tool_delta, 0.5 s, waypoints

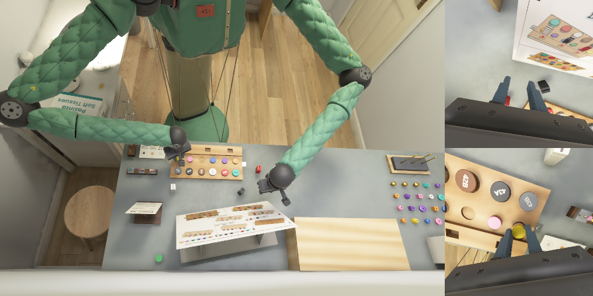R -89 1100 455, 0 100 0, -86 0 -50, 27. L 300 1037 288, 0 100 0, -98 0 -19, 36. Base. Camera 1143, 10 90 42, 99 -10 0

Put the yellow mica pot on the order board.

R500500508500501500494 L500500500 B500500500
